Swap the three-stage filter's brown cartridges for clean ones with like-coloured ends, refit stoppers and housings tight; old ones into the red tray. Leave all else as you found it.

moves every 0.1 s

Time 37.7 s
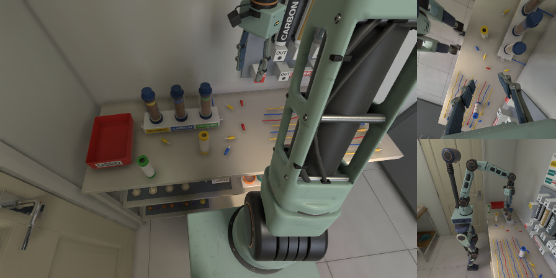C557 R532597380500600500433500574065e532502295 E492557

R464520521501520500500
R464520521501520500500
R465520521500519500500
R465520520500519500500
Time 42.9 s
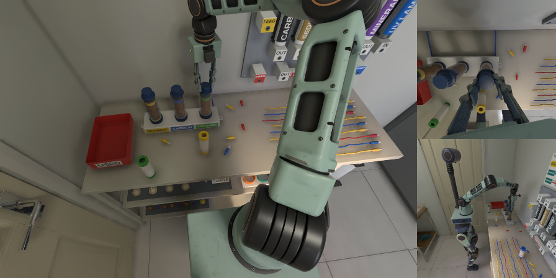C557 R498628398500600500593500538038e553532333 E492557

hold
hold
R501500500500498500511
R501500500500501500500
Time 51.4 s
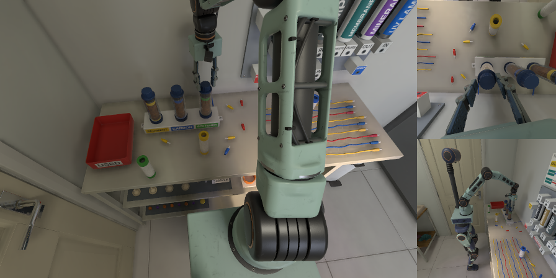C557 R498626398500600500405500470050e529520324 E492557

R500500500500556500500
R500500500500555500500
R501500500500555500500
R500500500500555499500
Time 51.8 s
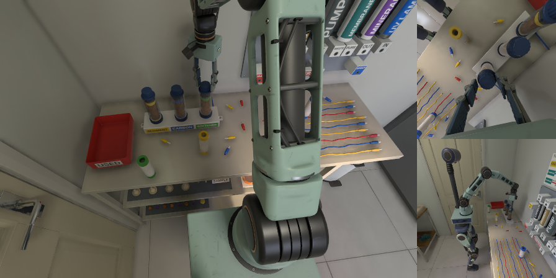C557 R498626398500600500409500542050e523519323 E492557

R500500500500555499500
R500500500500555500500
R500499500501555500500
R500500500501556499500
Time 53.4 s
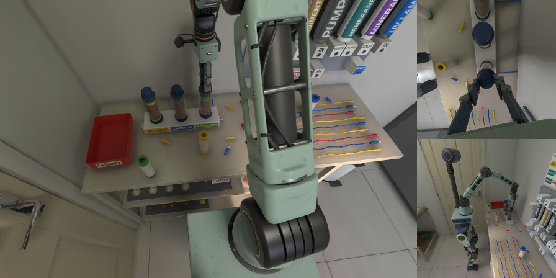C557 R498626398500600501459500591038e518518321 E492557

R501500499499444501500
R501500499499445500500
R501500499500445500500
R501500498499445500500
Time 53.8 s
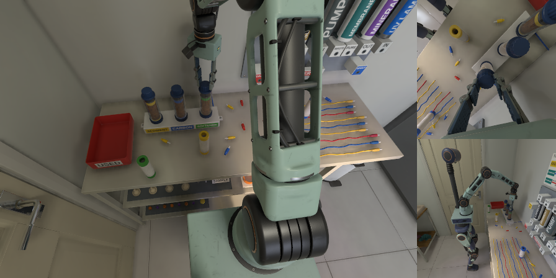C557 R498626398500600501405500531038e524519323 E492557

R501500498499444500500e517502505
R501500498499445500500
R502500498499444500500
R502500498499445500500
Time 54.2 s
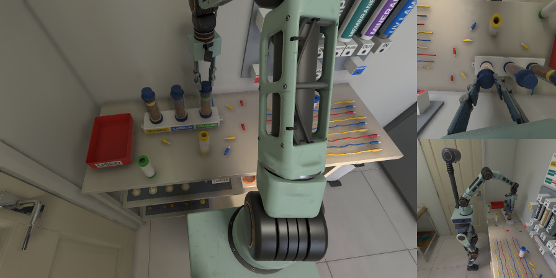C557 R498626398500600501414501450038e530520324 E492557

R502500498499445500500
R502500498499444500500
R502500499499444500500
R502500499499445500500
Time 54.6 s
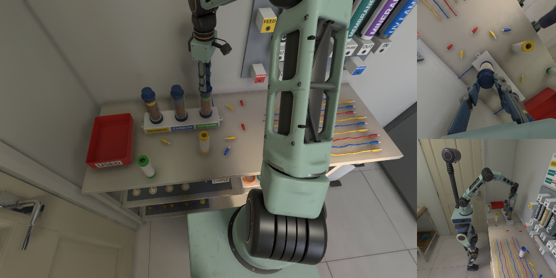C557 R498626398500600501469501405038e536521326 E492557

R502500499499445500500
R502500499499445500500e518509506
R502500499499444500500
R502500500499444500500
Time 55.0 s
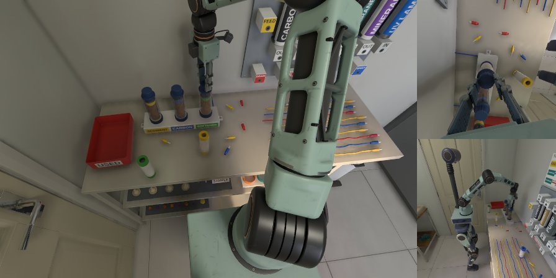C557 R498626398500600501550501413038e543524328 E492557

R502500500499445500500
R502500500499445500500
R501500500500445500500
R501500499500444500500
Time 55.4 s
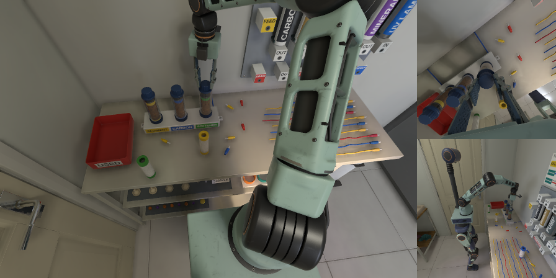C557 R498625398500600500598500479038e549528331 E492557

R501500500500448500500
R500500500500469500500
R500500500500489500500
hold
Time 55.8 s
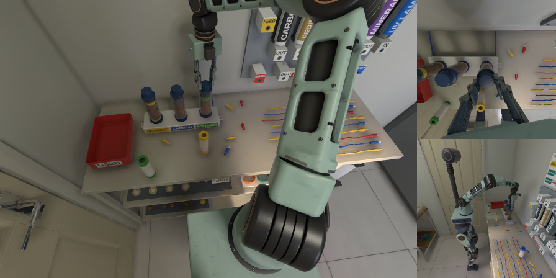C557 R499625398500600500593500538038e552531332 E492557

hold
R500497500
R500495500
R500495500
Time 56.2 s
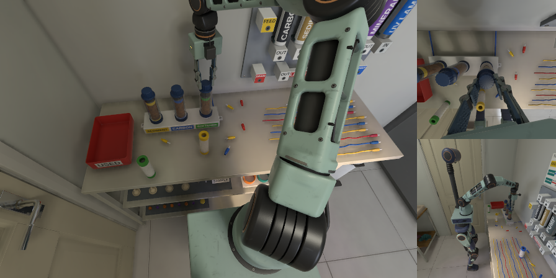C557 R499625398500600500593500538038e552531332 E492557

hold
hold
hold
R499485500500508500500
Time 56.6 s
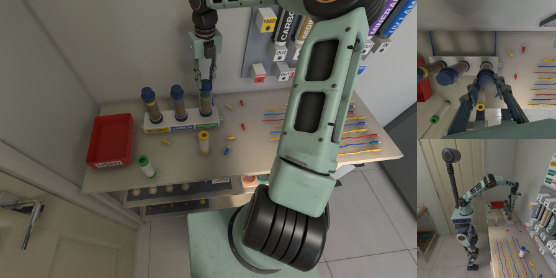C557 R499624398500600500593500536038e552531332 E492557

R498469500500515500500e496489492
R498456500500517500500
R500451500500515499500
R500447500500510500500
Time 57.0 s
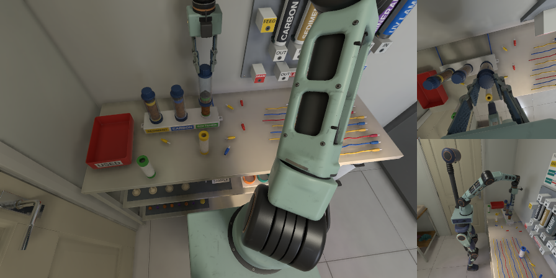C557 R498607398500600501599500516038e549525327 E492557

R502447498
R513456489
R524470478
R535490470
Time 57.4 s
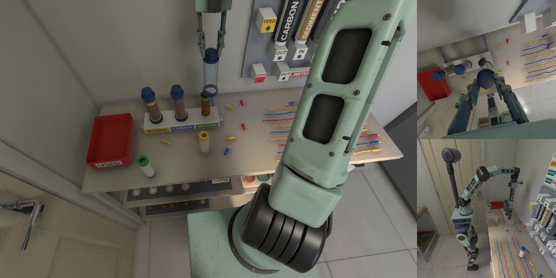C557 R504589393500600501599500512038e551517318 E492557

R539508468
R538524471e522488470
R536532475
R533538480
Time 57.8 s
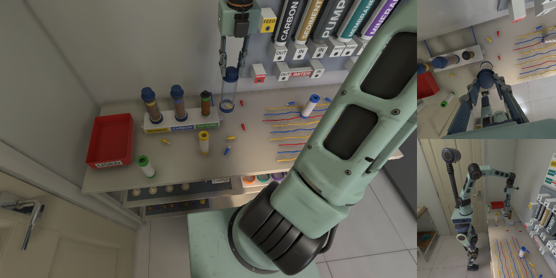C557 R522599379500600501599500512038e560510303 E492557

R531541482
R530543484
R529544485
R528544486
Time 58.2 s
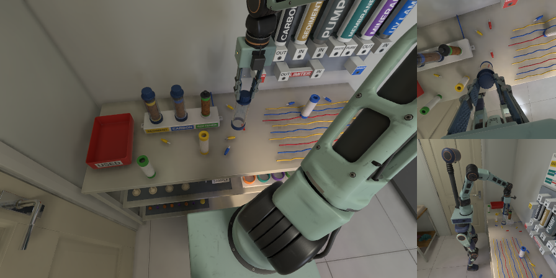C557 R535619373500600500599500513038e566511299 E492557

R527545487
R522541489
R517535491
R510525495
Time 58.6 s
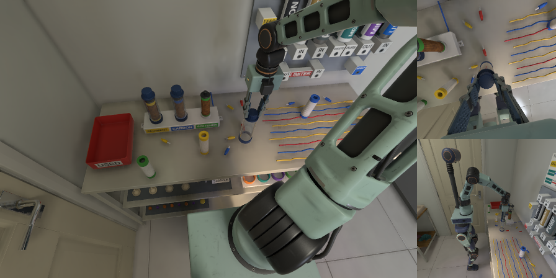C557 R544636368500600500599500513038e573515301 E492557

R503516498
R500508499
hold
hold
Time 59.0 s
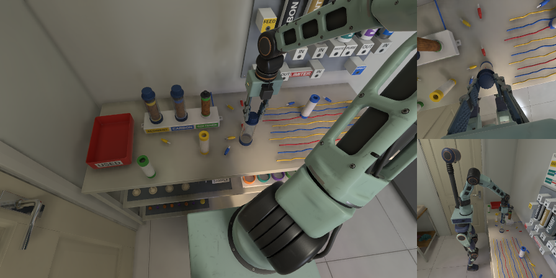C557 R544638368500600501599500513038e573517303 E492557

hold
R500501500500500500518
hold
hold
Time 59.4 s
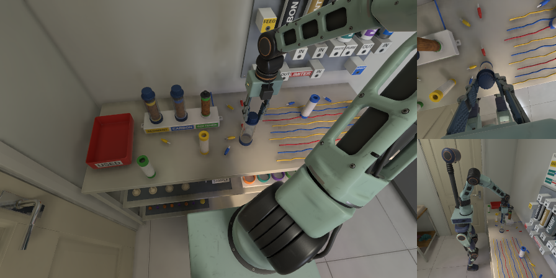C557 R544639368500600500599500513051e573517303 E492557

hold
hold
hold
R496491504
R489476509
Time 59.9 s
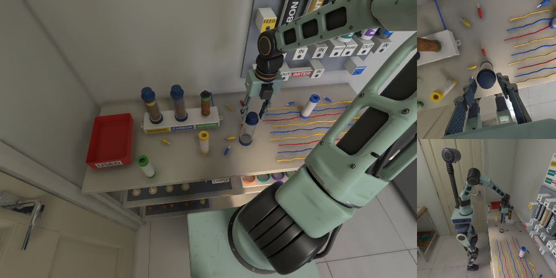C557 R544638368500600500599500513056e573516303 E492557

R477472515500500500480
R464481522
R456491527
R454495527
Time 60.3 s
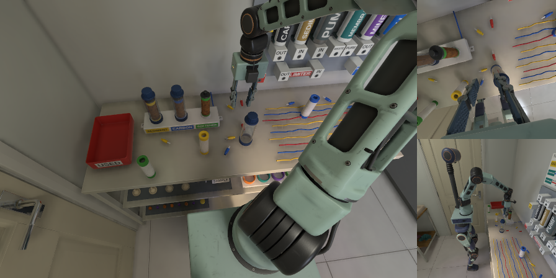C557 R532629376500600501599500513044e567517309 E492557

R454496527
R455499527500500500500
R455503529
R457507530
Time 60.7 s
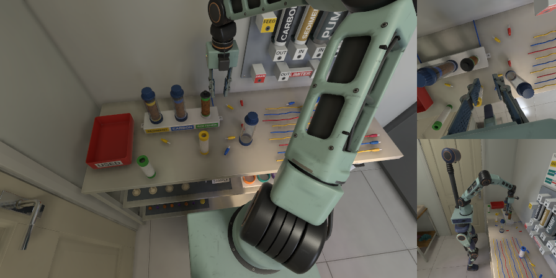C557 R509628389500600500599500513036e557524324 E492557

R465514526
R478522518
R490521510501500500500
R497511504
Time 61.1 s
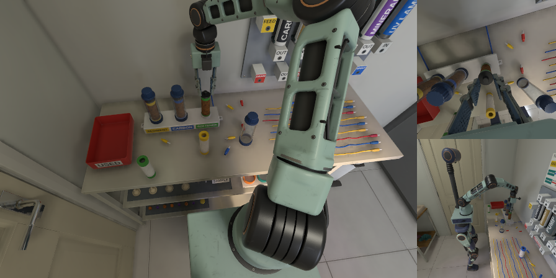C557 R498636398500600499599500513036e549533334 E492557

hold
hold
hold
hold
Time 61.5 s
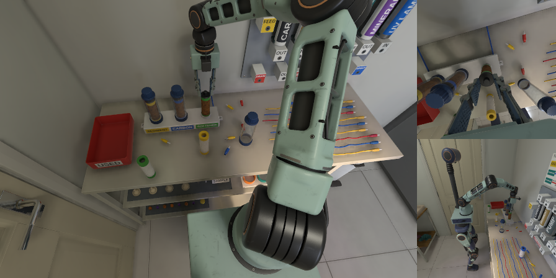C557 R498636398500600500599500513036e549533334 E492557

R501499501500500500490
R501498501500500500464
hold
hold
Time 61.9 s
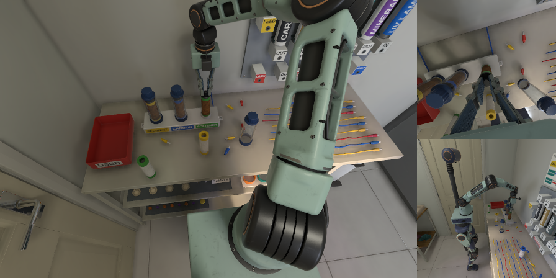C557 R498636398500600500599500513015e550533334 E492557

hold
hold
hold
R500499500
R500495500
